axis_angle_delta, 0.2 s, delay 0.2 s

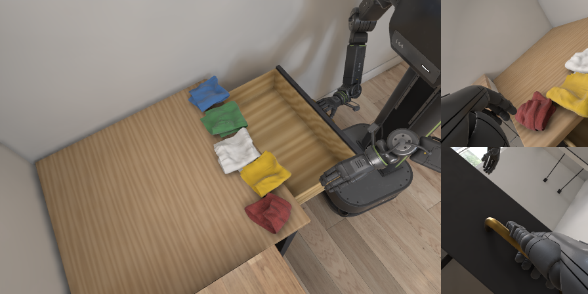R 278 -129 682, 81 21 -55, 54 13 83, 0, tips 56 79 67, 20 68 88, 4 71 93, -11 66 89, -27 58 76. L 504 209 976, 23 -9 -97, -97 2 -24, 68, tips 12 1 105, 18 -79 105, 3 -80 105, -11 -80 102, -23 -80 90. Base. Camera 873 429 1802, -11 -48 -87, -92 38 -9

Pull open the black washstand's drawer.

right position: -1.3 -0.1 0.0; rotation: 0.03 -0.64 -0.77 1.7; thumb: -0.2 0.0 0.0; index: -0.1 0.0 0.0; middle: 0.0 0.0 0.0; ring: 0.0 0.0 0.0; little: 0.1 -0.5 -0.3
left position: -0.1 0.0 0.1; rotation: -0.02 -1.00 0.05 0.1; gripper: 6.8; thumb: 0.0 0.0 0.0; index: 0.0 0.0 0.0; middle: 0.0 0.0 0.0; ring: 0.0 0.0 0.0; little: 0.0 -0.1 -0.1
